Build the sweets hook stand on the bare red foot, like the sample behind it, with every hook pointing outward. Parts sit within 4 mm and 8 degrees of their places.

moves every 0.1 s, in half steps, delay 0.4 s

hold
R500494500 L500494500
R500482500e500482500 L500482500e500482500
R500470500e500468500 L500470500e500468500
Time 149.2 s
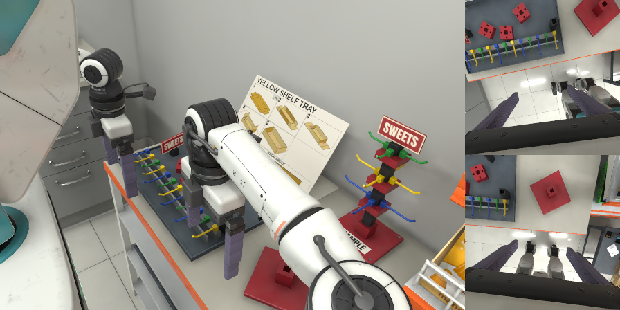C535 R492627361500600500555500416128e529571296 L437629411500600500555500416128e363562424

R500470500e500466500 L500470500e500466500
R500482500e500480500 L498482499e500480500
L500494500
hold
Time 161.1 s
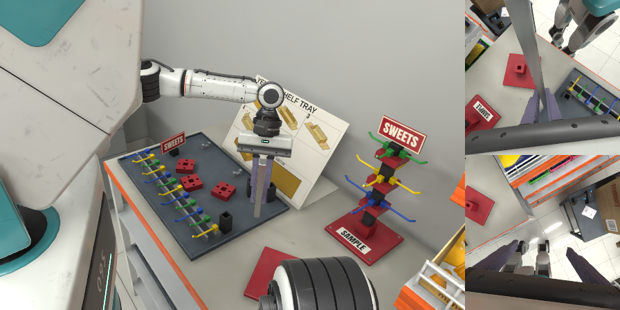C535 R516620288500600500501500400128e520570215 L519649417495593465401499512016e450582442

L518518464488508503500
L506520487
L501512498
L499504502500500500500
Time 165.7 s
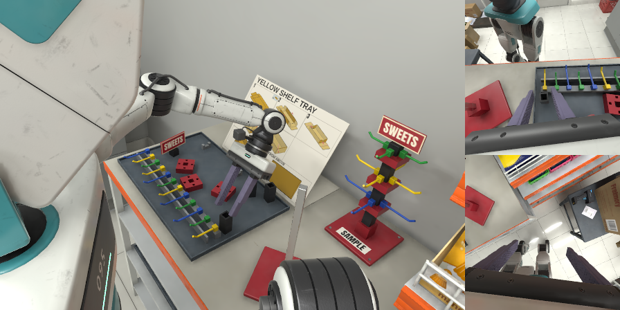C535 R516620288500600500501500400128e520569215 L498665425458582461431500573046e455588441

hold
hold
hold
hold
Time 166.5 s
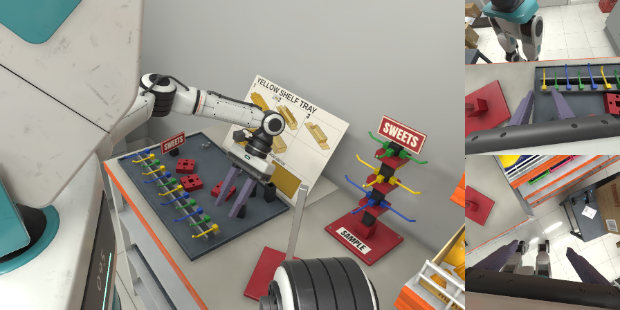C535 R516620288500600500501500400128e520569215 L498666425458582461431500573046e455589441

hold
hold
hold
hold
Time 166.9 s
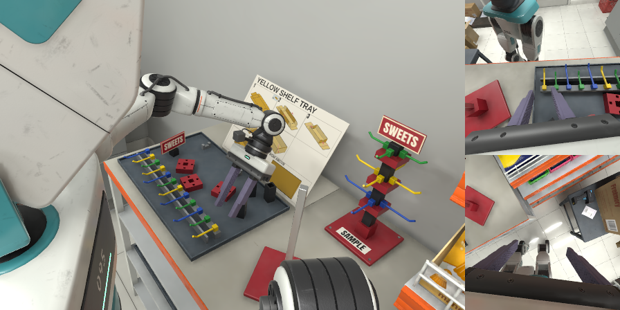C535 R516620288500600500501500400128e520569215 L498666425458582461431500573046e455589441

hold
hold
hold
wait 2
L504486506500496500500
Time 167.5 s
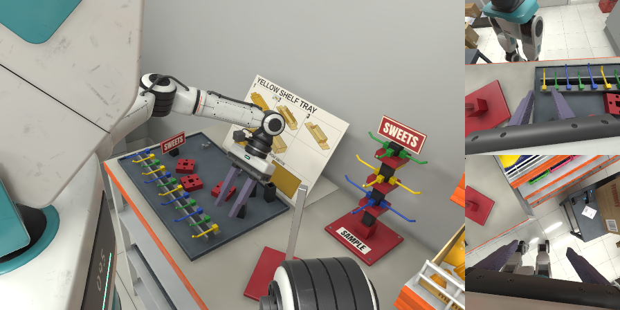C535 R516620288500600500501500400128e520569215 L498666425458582461431500573046e455589441

L511476514500486500500
L526476531500468500500
L538484547500452500500
L545496557500446500500
L542508553500450500500
L530520535501466498500
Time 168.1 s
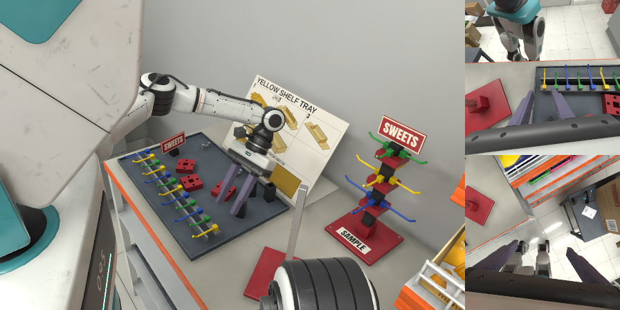C535 R516620288500600500501500400128e520569215 L499663426460582459428500569046e454588441

L516526518501482498500
L506518507
L501508503
L500504500502500501500
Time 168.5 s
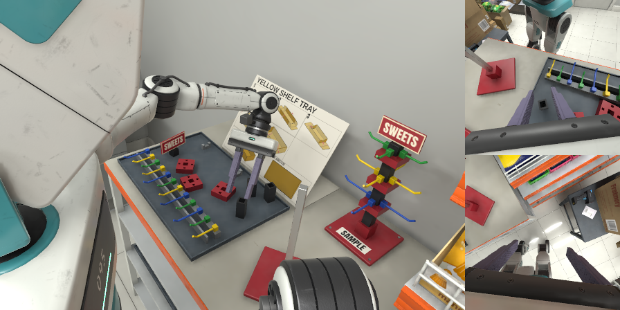C535 R516620288500600500501500400128e520569215 L507662437478582447408500538046e458590440

hold
hold
hold
L500522500
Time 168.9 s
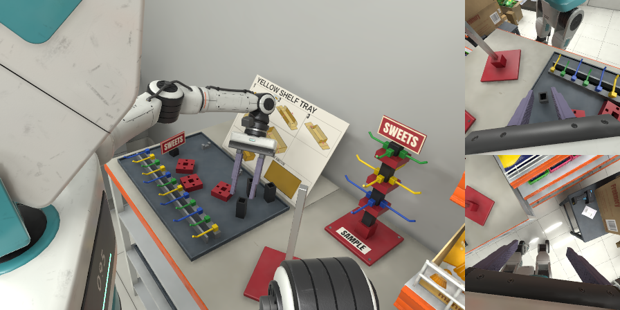C535 R516620288500600500501500400128e520569215 L510665440483582445405500531046e459592439

L500542500e512512492
L500550500
L502544501501500498460
L500528500500500500460
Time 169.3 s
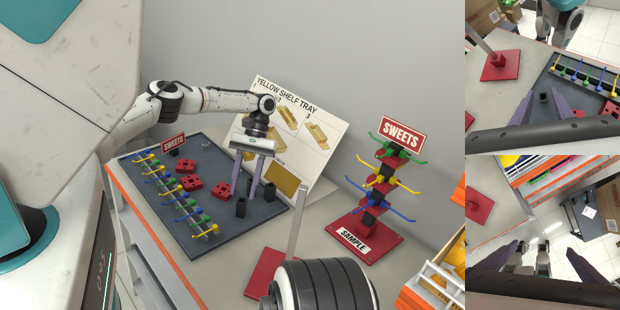C535 R516620288500600500501500400128e520569215 L510666440482582446405500530046e459592439

L500512500500500500460
L500504500500498500467
hold
hold
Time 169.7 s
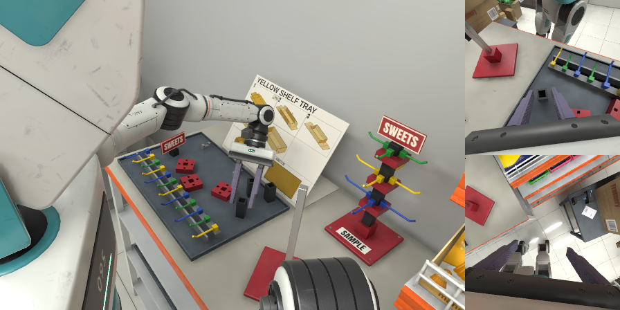C535 R516620288500600500501500400128e520570215 L510674440482582445405500530046e462596437

hold
hold
hold
L501484498
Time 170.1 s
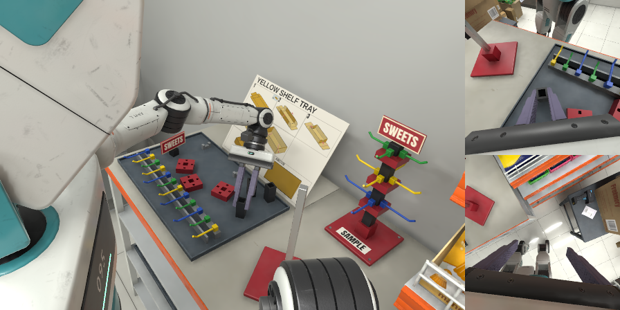C535 R516620288500600500501500400128e520569215 L510676440483582445405500530025e463597436

L503460493501496498500
L509432480501482498500
L514412463500466500500
L521398448497454501500e415454528
L525394439497448501500
L525394437497446501500
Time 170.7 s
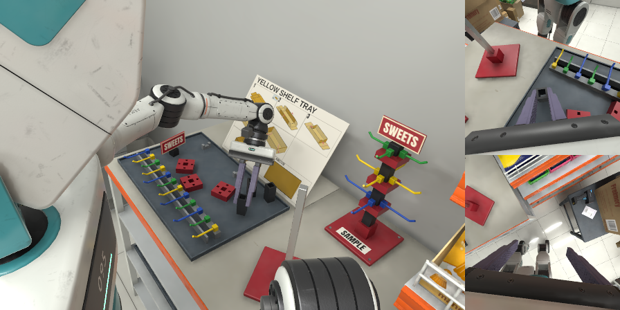C535 R516620288500600500501500400128e520570215 L510671439485582445404500527025e460594438

L527394438498444499500
L529394439498444499500
L530396437496446500500
L533400434496446500500
